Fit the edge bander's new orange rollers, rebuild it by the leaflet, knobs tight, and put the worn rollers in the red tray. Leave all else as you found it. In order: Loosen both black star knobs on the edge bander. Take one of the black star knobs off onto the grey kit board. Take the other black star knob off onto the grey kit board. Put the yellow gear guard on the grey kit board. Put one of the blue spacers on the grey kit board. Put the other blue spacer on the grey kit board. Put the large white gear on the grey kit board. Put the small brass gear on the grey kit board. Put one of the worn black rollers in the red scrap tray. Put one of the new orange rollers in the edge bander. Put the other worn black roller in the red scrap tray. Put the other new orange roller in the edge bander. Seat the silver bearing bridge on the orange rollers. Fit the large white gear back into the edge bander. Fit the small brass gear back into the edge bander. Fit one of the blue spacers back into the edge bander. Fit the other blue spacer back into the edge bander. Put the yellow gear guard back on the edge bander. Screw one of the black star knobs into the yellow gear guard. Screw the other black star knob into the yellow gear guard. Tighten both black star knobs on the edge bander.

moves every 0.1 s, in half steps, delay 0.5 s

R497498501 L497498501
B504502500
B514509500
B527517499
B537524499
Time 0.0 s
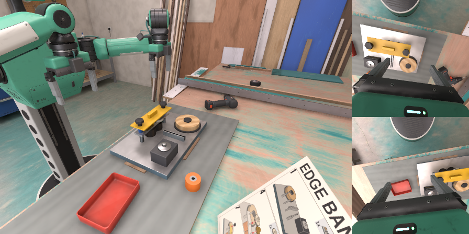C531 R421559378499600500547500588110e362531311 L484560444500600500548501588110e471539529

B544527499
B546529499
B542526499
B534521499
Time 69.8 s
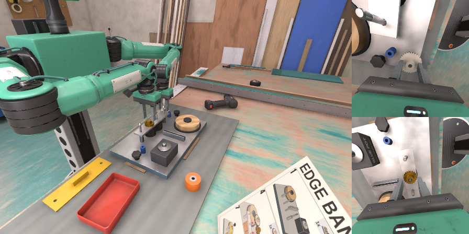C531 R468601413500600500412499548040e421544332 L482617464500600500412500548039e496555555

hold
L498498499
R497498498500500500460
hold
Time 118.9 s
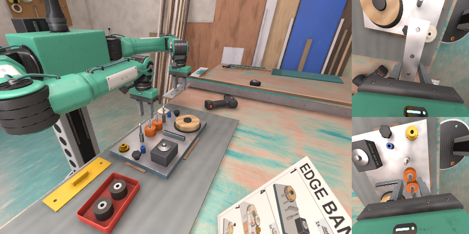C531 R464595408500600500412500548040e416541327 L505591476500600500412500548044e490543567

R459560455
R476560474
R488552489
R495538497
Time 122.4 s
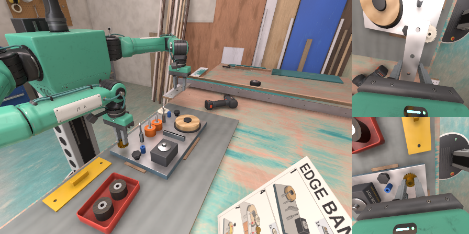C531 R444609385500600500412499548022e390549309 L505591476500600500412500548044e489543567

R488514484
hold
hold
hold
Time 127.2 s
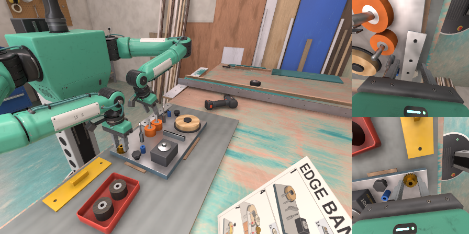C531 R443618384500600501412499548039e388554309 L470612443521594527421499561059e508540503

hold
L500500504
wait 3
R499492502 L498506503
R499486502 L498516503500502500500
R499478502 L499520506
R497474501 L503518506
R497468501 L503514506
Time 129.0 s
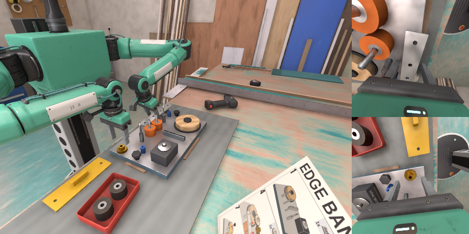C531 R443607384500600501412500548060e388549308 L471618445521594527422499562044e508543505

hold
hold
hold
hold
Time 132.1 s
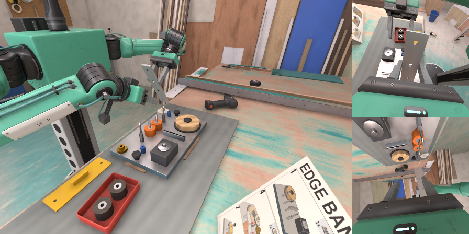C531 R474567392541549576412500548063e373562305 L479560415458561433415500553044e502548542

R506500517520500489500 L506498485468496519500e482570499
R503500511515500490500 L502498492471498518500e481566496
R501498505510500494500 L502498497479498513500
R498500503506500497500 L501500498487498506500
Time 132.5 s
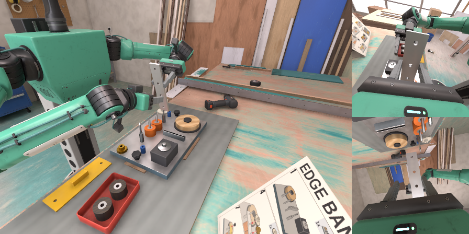C531 R479568397546525585412500548063e373575309 L484560409453536419414500551044e500561543

hold
L497498501497500501500
R499498502 L497496501
hold
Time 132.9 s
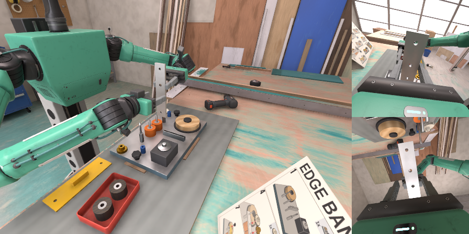C531 R480568400548511587412500548063e373584312 L486561406452513413413500549044e496573543

hold
hold
L496496500
hold
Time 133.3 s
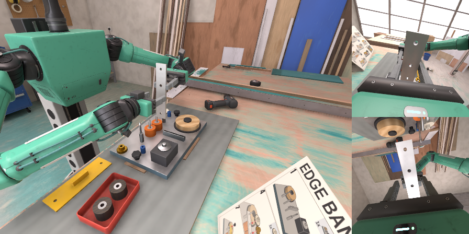C531 R480568400548510587412500548063e372585313 L486561406452511413412500548044e496575543

hold
R497498501 L497498501
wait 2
R501498510
R506496517
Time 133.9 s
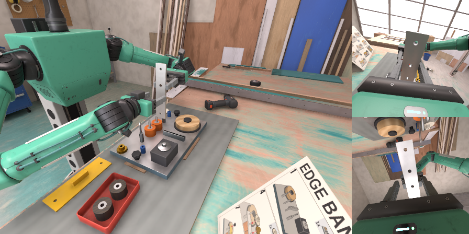C531 R480568400548510587412500548063e372585313 L485561406452511413412500548044e496575543

R508496523
R509498524
R509500521
R508500518
R505500515
R503498511
hold
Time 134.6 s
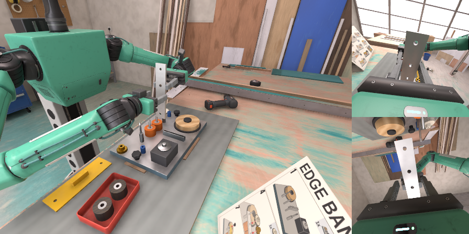C531 R482568403548510587412500548063e376585314 L485561406452511413412500548044e496575543

hold
hold
R497498501500500500460
R499498502500500500460
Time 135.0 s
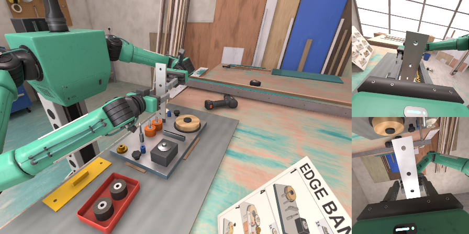C531 R484568407548510587412500548063e379585315 L485561406452511413412500548044e496575543

R499498502500500500460
R499498502500500500490
R499498502500500500490
R497498501500500500490
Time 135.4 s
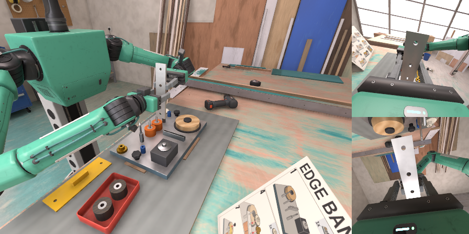C531 R484568407548510587412500548052e379585315 L485561406452511413412500548044e496575543

hold
hold
R499498502
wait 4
L496498500500500500516
hold
hold
R497498501
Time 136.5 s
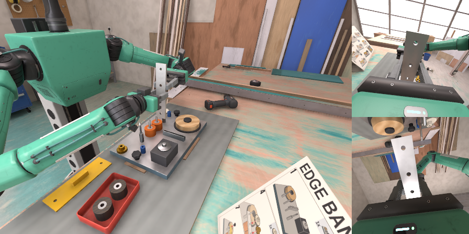C531 R484568407548510587412500548043e379585315 L486561406452511413412500548044e496575543

L501498505
L505496515
R497496501 L512496528503500499500
R497496501497500501500 L518494541505500499500
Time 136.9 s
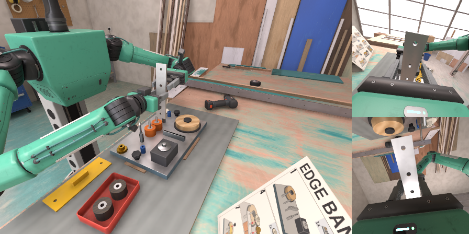C531 R484568407548510587412500548043e379585315 L485560406452511413412500548060e496575543

R495496501492500502500 L523494555510500494500
R490494501484500507500e507454481 L526496571518500489500
R487494502479500513500e512430475 L526498582525500485500
R485494505472500516500 L522502589531500483500
R482496508467500518500 L516508592534502481500
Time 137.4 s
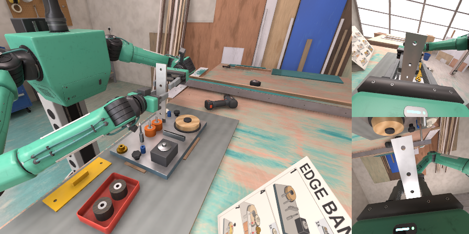C531 R484568407548510587412500548043e379584315 L487560410452512413412500548060e495573547

R481496510467500518500 L509516593534502481500
R480500511467500518500 L499526590534500481480
R478506515466500519500 L488538585534500481500
R478510517466500519500 L478548578534500481500
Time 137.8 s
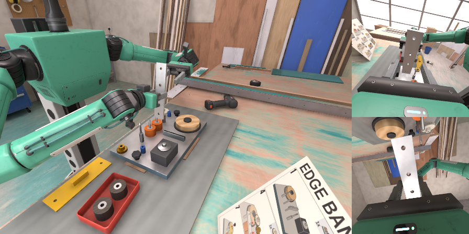C531 R483568408546524585412500548043e381571310 L493560425454528416412500548060e491563560

R480514518467500518500e543434513 L472558569534500481500
R481518517467500518500 L470568556534502481500
R482522515466500519500 L468572544534502481500
R483526513466500519500 L469576533533500482500
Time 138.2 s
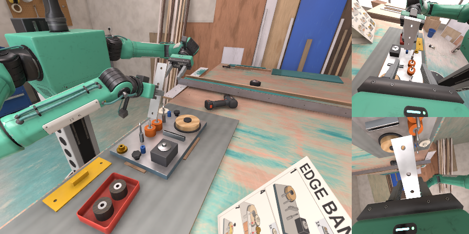C531 R479568410541550576412500548043e387555309 L495564444460553426412500548047e485554572

R486528513467500518500 L473574526534500481500
R487530511467500518500 L477572519534500481500e521506475
R488532509467500518500 L481566512534500481500
R492534507467500518500 L486560508534500481500
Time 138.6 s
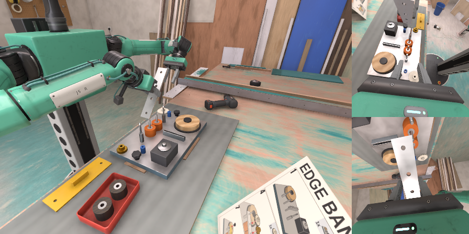C531 R475572414533572560412500548043e396543312 L489577458468574441413500548040e480551578

R493536505467500518500e554464550 L488554505533500482500
R494536503466500519500e553466552 L491548504533500482500
R494534503466500519500e555474557 L492542502534500481500
R494532503469500517500e548482553 L495534501531500483500
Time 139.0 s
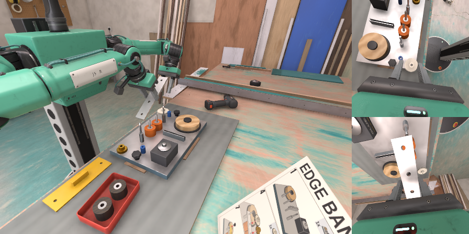C531 R473579416522589540412500548043e407534320 L484593463479590462412500548040e483552574

R495528501476500514500e538488545 L497526498524500486500
R496522502483500509500 L498516499515500490500
R497516501 L497510498
R497510498 L496506500
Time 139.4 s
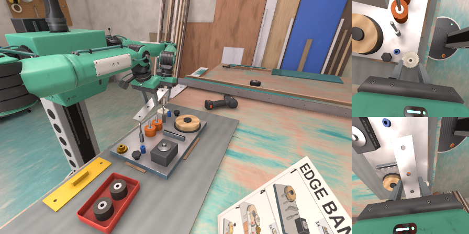C531 R472587417509598517412500548043e419528331 L482605464491598485412499548040e491556563

R497504498500500500500 L496504500
hold
R497498501
hold
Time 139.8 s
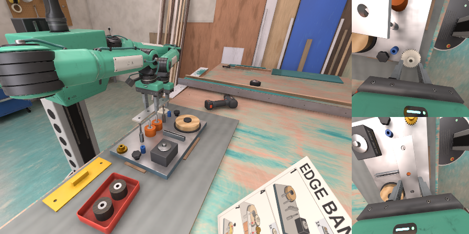C531 R472593418500600501412500548043e424526338 L482610464500600500412500548040e495558555

hold
hold
R498500499 L497504498
R497504501 L497512498
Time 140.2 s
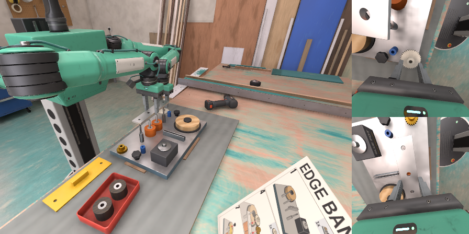C531 R471595418500600500412500548043e425527338 L482611464500600500412500548040e495559555

R496508500 L497520498500502500500
R496508500 L497522501
R498506499 L496518500
R498506499 L497510498
L497504498
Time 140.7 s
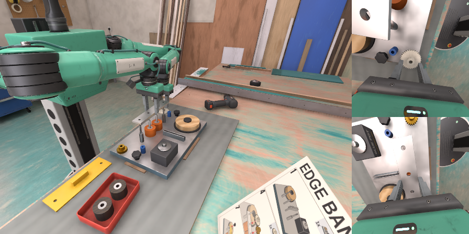C531 R471595418500600501412500548043e425527338 L482613464500600500412500548040e495559555

L497502501
L497500501
L497498501500500500460
L498498499
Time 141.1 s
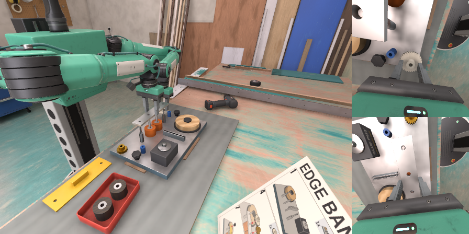C531 R471598418500600500412500548043e425528338 L482617464500600500413500549040e494561555

hold
hold
hold
hold
